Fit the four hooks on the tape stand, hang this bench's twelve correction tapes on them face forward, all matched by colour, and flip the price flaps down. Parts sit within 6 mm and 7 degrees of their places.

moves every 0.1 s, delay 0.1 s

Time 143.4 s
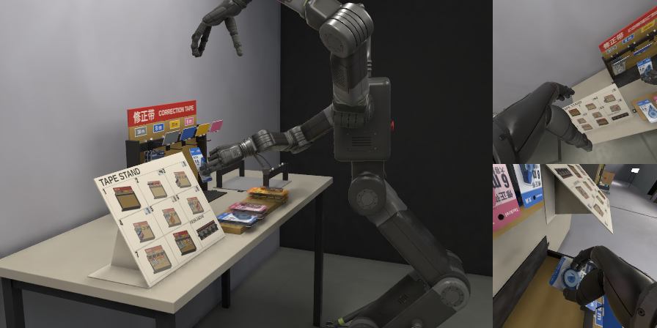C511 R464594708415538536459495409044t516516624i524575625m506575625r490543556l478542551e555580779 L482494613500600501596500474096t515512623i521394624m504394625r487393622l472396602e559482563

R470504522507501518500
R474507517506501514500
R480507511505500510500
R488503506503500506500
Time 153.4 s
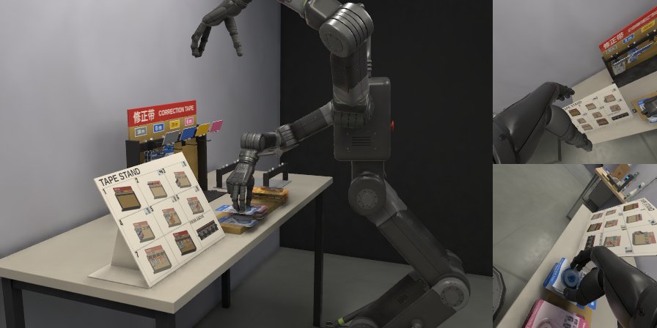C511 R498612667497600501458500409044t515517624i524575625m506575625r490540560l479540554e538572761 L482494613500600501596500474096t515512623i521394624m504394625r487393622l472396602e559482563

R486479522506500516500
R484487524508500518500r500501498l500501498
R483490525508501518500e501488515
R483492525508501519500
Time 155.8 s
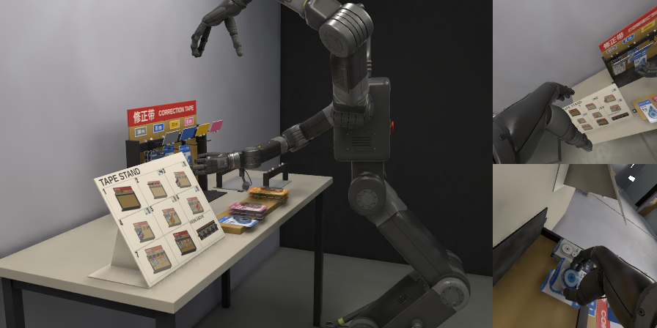C511 R451596716409514540459495409044t515517624i524575625m506575625r490542556l478542551e553577779 L482494613500600501596500474096t515512623i521394624m504394625r487393622l472396602e559483563

hold
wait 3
R495500503500500501500
R489501506501500502500
R487503506501500503500
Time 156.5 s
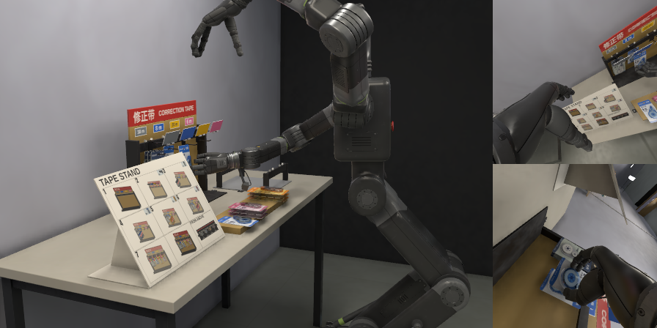C511 R449596717409513540459495409044t515517624i524575625m506575625r490542556l478542551e552577779 L482494613500600500596500474096t515512623i521394624m504394625r487393622l472396602e559483563

R489503506501500504500
R489503506502500504500
R487502507503500505500
R483502508503500507500e497506490
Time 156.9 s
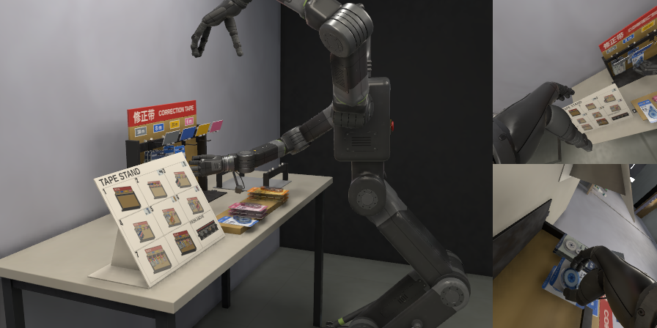C511 R443597719409507540459495409044t515517624i524575625m506575625r490542556l478542551e552580776 L482494613500600500596500474096t515512623i521394624m504394625r487393622l472396602e559483563

R481501509503500508500
R483500509503501507500
R487501507502501506500
R492500504501500504500
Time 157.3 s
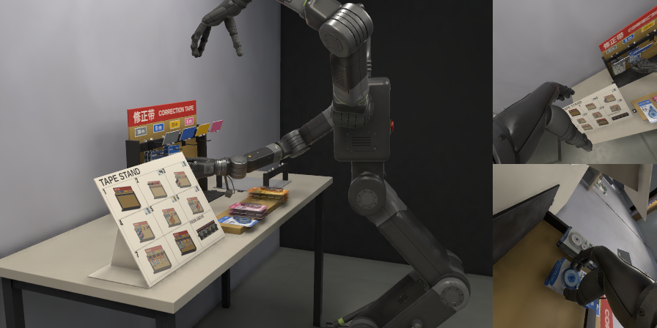C511 R436598722409496541459494409044t515517624i524575625m506575625r490542556l478542551e551582771 L482494613500600500596500474096t515512623i521394624m504394625r487393622l472396602e559483563

R496500503
hold
R500499501
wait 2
R501500501
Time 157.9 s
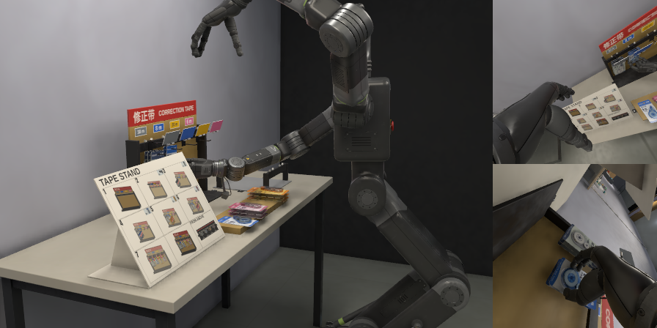C511 R435598723409495541460494409044t515517624i524575625m506575625r490542556l478542551e551583770 L482494613500600500596500474096t515512623i521394624m504394625r487393622l472396602e559483563

R501501501t502520496i498490498m500490497
Rt501507499i499497499m500497499
Rt500499500i500501500m500501500
Rt500499500m500501500
Rt500498500i500502500m500502500
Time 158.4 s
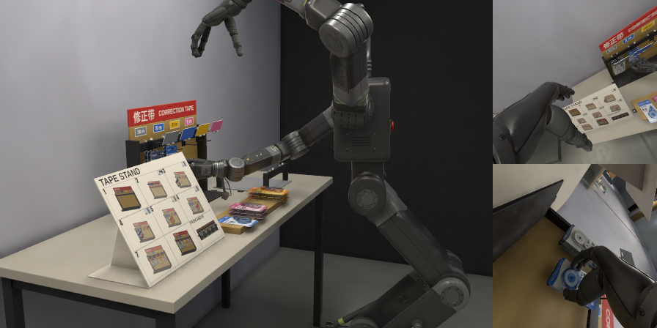C511 R435598723409495541460494409048t516514624i524577625m506577625r490542556l478542551e551583770 L482494613500600500596500474096t515512623i521394624m504394625r487393622l472396602e559483563

Rt500498500i500502500m500502500
Rt500495500i500506500m500506500r500499501l500499501
Rt500497500i500504500m500505500r501497503
Rm500503500r500499506l501498505
Rr500499504l501499504
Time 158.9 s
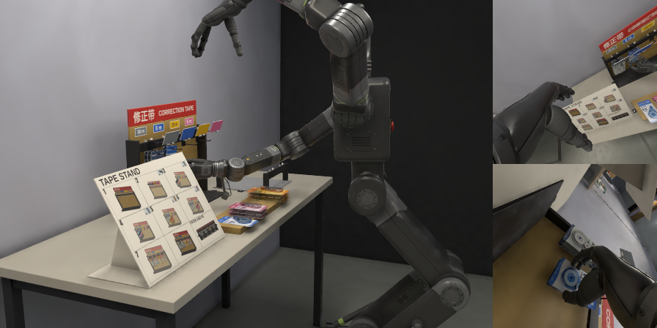C511 R435598723409495541460494409057t515511624i524582625m506582625r490540558l478541552e551583770 L482494613500600500596500474096t515512623i521394624m504394625r487393622l472396602e559483563

R502498500t500499500i500502500m500502500r500500503l501498504
R506496498499500496500r500501504l501498503
R512494496498500491500r500501504l501499503
R519489493496500486500
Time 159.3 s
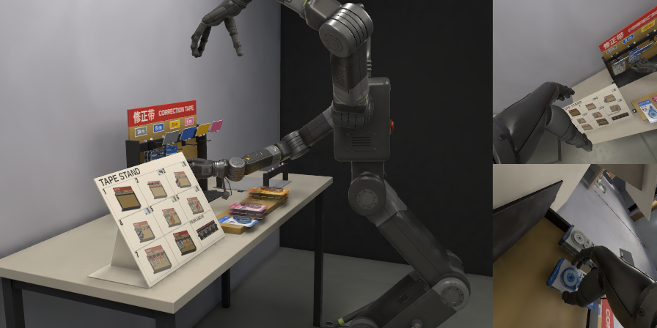C511 R436598722409498541459495409059t515510624i524584625m506584625r490541563l479538557e551581773 L482494613500600501596500474096t515512623i521394624m504394625r487393622l472396602e559483563

R523486491494499483500r500500502
R525482489493499481500r500499501l500501501
R526481488493500480500r500499501
R526484485493500479500e487459512
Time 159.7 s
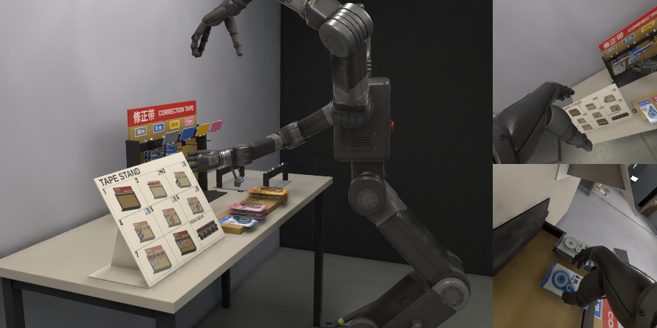C511 R446593718411523539459497409059t515510624i524584625m506584625r490541566l479539559e548568781 L482494613500600500596500474096t515512623i521394624m504394625r487393622l472396602e559483563

R526490483493499480500l500500501e488465506
R527496478493499480500
R529502474492500480500
R529507470492501480500
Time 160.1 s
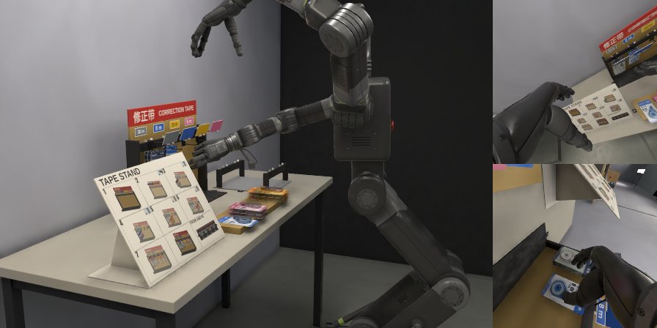C511 R457591710421550535460500408059t515510624i524584625m506584625r490540566l479539560e543557781 L482494613500600501596500474096t515512623i521394624m504394625r487393622l472396602e559482563

R528509468491501481500
R528509467491500481500
R528510468491500481500
R528510469492500481500e489498484
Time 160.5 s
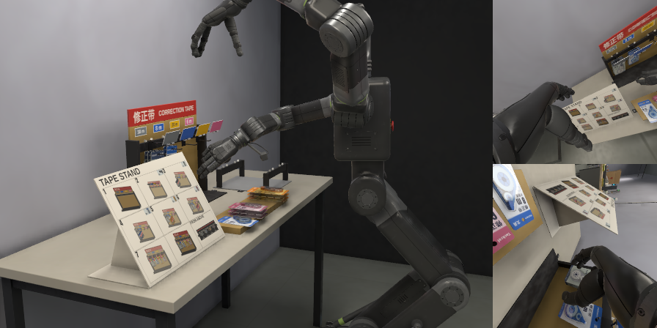C511 R469596696438573528459500409059t515510624i524584625m506584625r490540566l479539560e539557776 L482494613500600500596500474096t515512623i521394624m504394625r487393622l472396602e559482563

R528511469491500481500
R528510468491500481500
R528511468491500481500
R528511468492500481500
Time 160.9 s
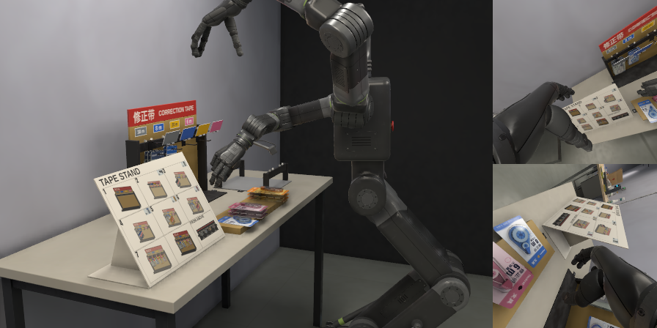C511 R481601682459590518459500409059t515510624i524584625m506584625r490540566l479539560e535558769 L482494613500600500596500474096t515512623i521394624m504394625r487393622l472396602e559482563

R527512470492500481500
R527514473492500481500
R525516477492500482500
R520515484493500485500
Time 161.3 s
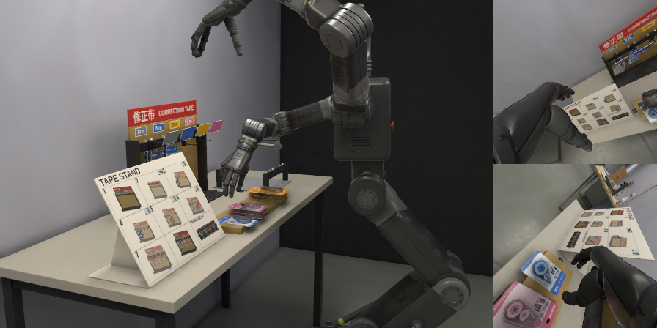C511 R493607670485599507459501409059t515510624i524584625m506584625r490540566l479539560e534564762 L482494613500600501596500474096t515512623i521394624m504394625r487393622l472396602e559482563

R515512491494500489500
R509508496496500493500
R505505498498500496500
hold
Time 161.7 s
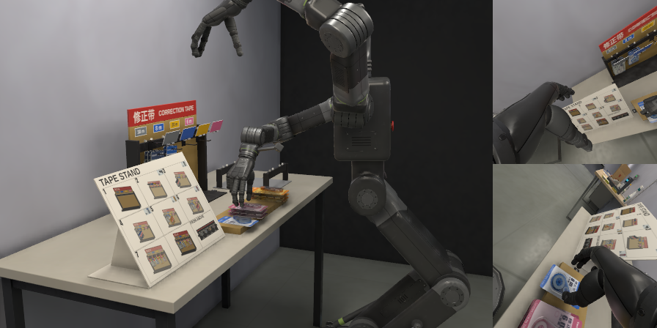C511 R499612665499600500459500409059t515510624i524584625m506584625r490540566l479539560e535567761 L482494613500600500596500474096t515512623i521394624m504394625r487393622l472396602e559482563

hold
hold
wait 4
R500507502500501500500
R500515502500502500500
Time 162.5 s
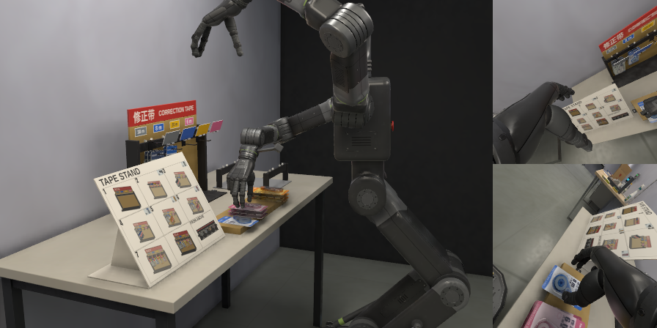C511 R499613665500600500459500409059t515510624i524584625m506584625r490540566l479539560e536568761 L482494613500600500596500474096t515512623i521394624m504394625r487393622l472396602e559482563

R500524503500503500500e505510500
R500527502e506511499
R500525502e506511499
R501518501499501500500e504510498
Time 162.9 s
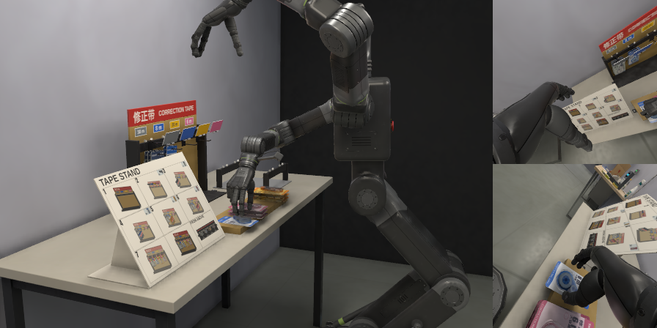C511 R498623666500600500457500410059t515510624i524584625m506584625r490540566l479539560e538572760 L482494613500600500596500474096t515512623i521394624m504394625r487393622l472396602e559482563

R501510501
R500503501
hold
Rt500503500i500497500m500497500
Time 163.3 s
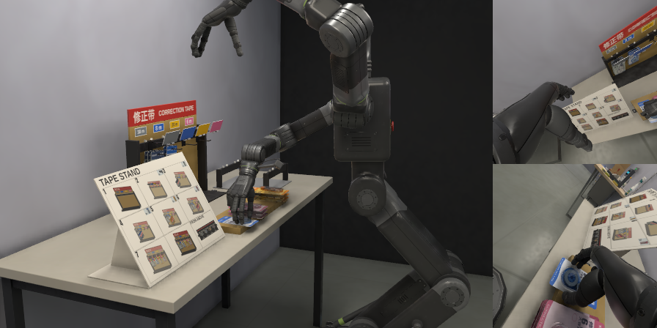C511 R499626666500600499456500410059t515510624i524584625m506584625r490540566l479539560e539574760 L482494613500600501596500474096t515512623i521394624m504394625r487393622l472396602e559482563

Rt500505500i500495500m500495500
Rm500495500
Rt499504500i500495500m500495500
Rt499504500i500495500m500495500
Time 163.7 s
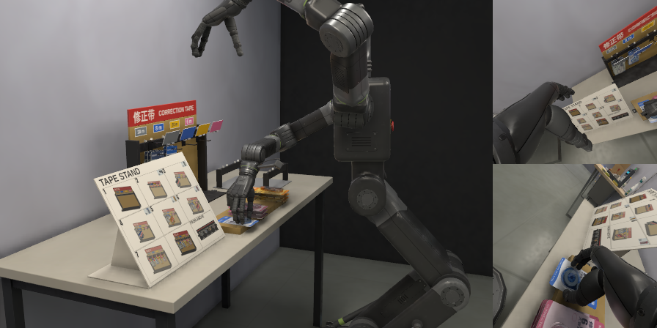C511 R499626666500600499456500410050t515514624i524579625m506579626r490540566l479539560e539574760 L482494613500600500596500474096t515512623i521394624m504394625r487393622l472396602e559482563

Rt500504500i500495500m500495500
Rt500499500i499500500m500498500
Rt501509499i499497500m500496499r500500499l500500499
Rt501519497i499492499m500492498r500500497l501500497
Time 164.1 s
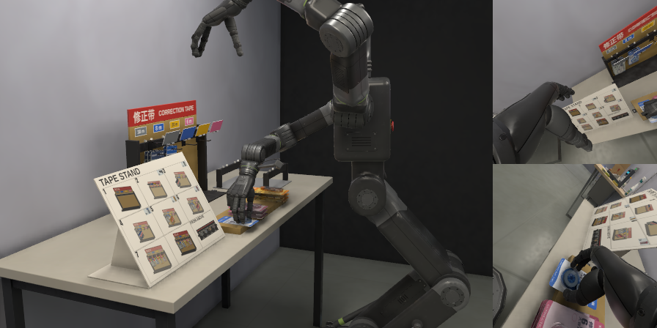C511 R499626666500600499456500410047t515514625i524577625m506576626r490540566l479539560e538574760 L482494613500600500596500474096t515512623i521394624m504394625r487393622l472396602e559482563

Rt502526495i499488498m500489497
R500497501r500500497
R500487501t502525494i499486497m500486496r500500497l501500497
R500475501
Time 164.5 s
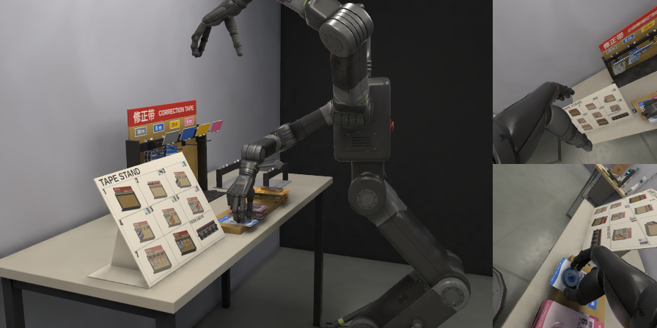C511 R499625666500600500456500410044t515517624i524576625m506576626r490540562l479539556e538573761 L482494613500600501596500474096t515512623i521394624m504394625r487393622l472396602e559482563

R500464501500500501500t501525494r500500497
R499461503501500502500r500500497l500500498
R494462509503500507500
R489469516505500512500
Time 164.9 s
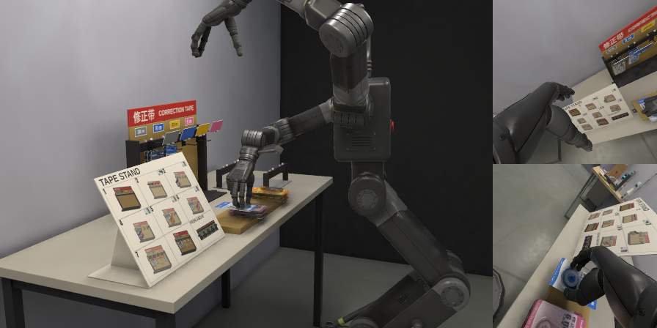C511 R497610667496600501456499410044t515517624i524575625m507576626r490540559l479539553e535566763 L482494613500600501596500474096t515512623i521394624m504394625r487393622l472396602e559482563

R486478521507500516500r500501498l500501498
R484486523507500517500
R484491523507500517500
R483492524508500518500t502526494m499487496r499501499l500501499
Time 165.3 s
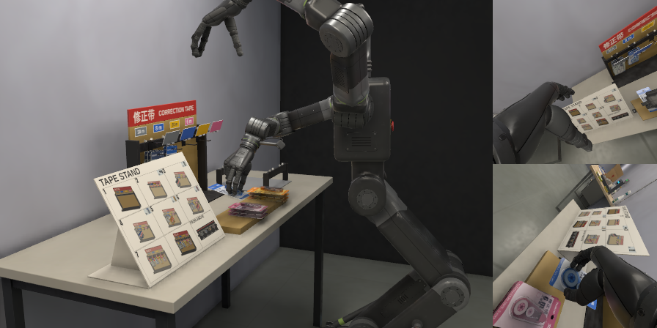C511 R490604676473596511456498410044t515517624i524575625m507576626r491540557l479540552e536561768 L482494613500600500596500474096t515512623i521394624m504394625r487393622l472396602e559482563

R484493524508500518500e504492512
R483492524508500518500
R483492524507500518500r500502499l500501500
R483493523507500518500
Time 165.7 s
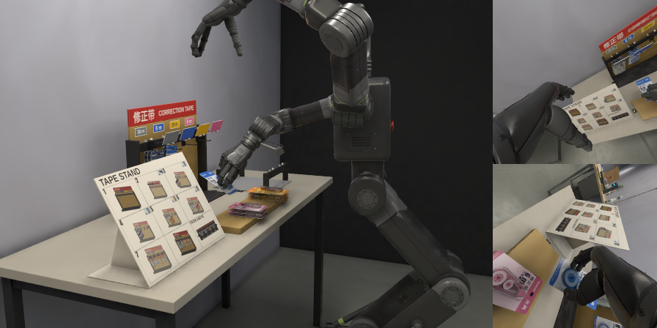C511 R482600686450584521457497410044t515517624i524575625m506576625r490541557l478541551e538559773 L482494613500600501596500474096t515512623i521394624m504394625r487393622l472396602e559482563

R483494524508500518500
R483494524508500518500
R483494524508500518500
R483494524507500518500
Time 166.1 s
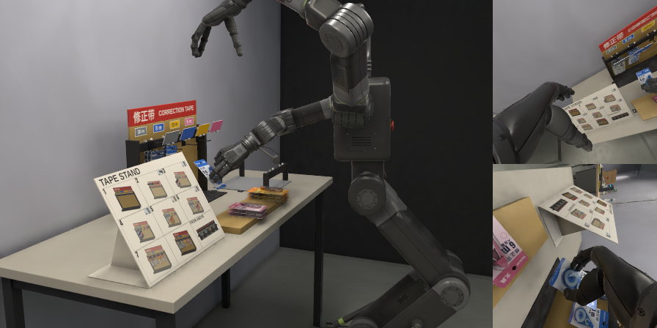C511 R474597696431566529458496409044t515517624i524575625m506576625r490543556l478542551e542561778 L482494613500600501596500474096t515512623i521394624m504394625r487393622l472396602e559482563

R483494524507500518500
R483494524508500518500
R481495523508500518500e510507507
R478498523507501518500e509509505
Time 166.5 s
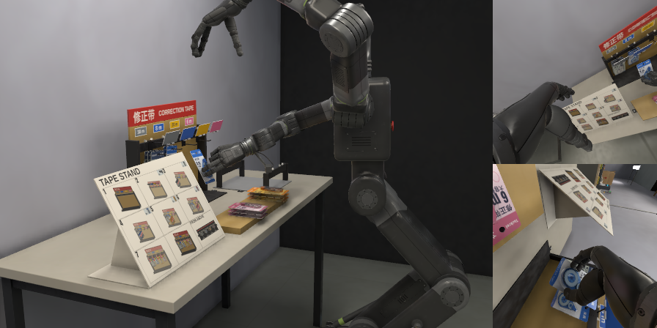C511 R466594706417544535459495409044t515517624i524575625m506575625r490543556l478542551e547564782 L482494613500600501596500474096t515512623i521394624m504394625r487393622l472396602e559482563

R473501523507501518500
R470505521507501517500
R474506516506500514500
R481506511504500510500
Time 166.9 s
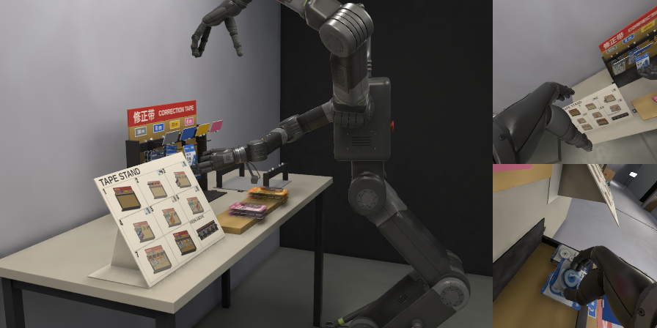C511 R454595714410520539459495409044t515517624i524575625m506575625r490543556l478542551e550570782 L482494613500600501596500474096t515512623i521394624m504394625r487393622l472396602e559483563

R489503506503500506500
R494501504
R498500501500500502500
hold
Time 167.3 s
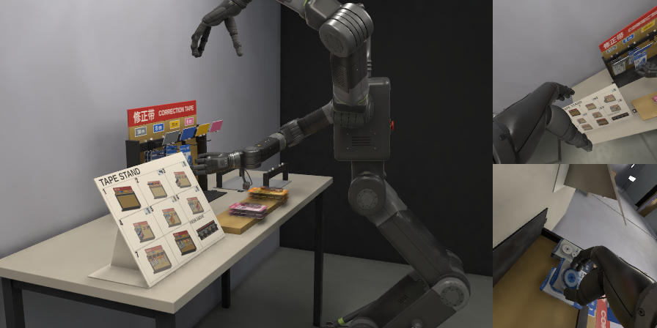C511 R451596716409514540459495409044t515517624i524575625m506575625r490543556l478542551e550572780 L482494613500600501596500474096t515512623i521394624m504394625r487393622l472396602e559483563

hold
hold
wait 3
R495499504
R490500507501499501500
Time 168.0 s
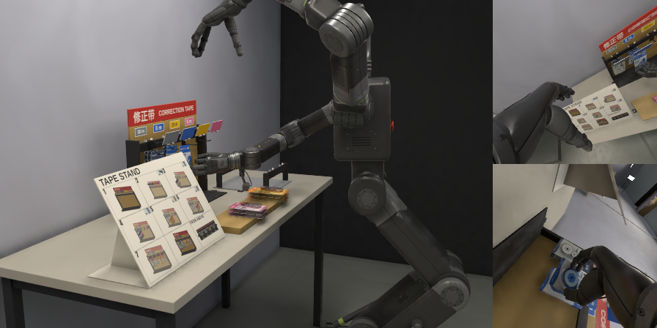C511 R450596716409514540459494409044t515517624i524575625m506575625r490543556l478542551e550572780 L482494613500600500596500474096t515512623i521394624m504394625r487393622l472396602e559482563

R488501507
R490503505501500502500
R491503505501500504500e498503495
R490503505502500505500
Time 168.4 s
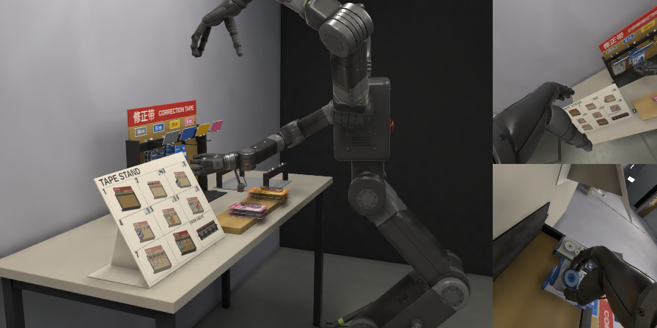C511 R446597718409510539460495409044t515517624i524575625m506575625r490543556l478542551e549573779 L482494613500600500596500474096t515512623i521394624m504394625r487393622l472396602e559482563

R487502507503501508500
R485503507504501509500
R487503507504500508500
R491500505503500506500
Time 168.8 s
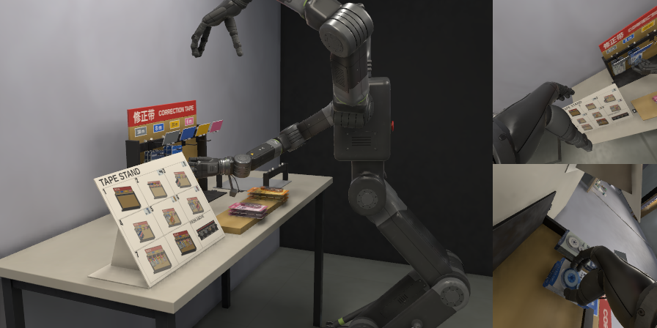C511 R440598721408498540460495409044t515517624i524575625m506575625r490543556l478542551e549577775 L482494613500600500596500474096t515512623i521394624m504394625r487393622l472396602e559482563

R496500504
R498499502500500502500
R500499501500500501500
hold
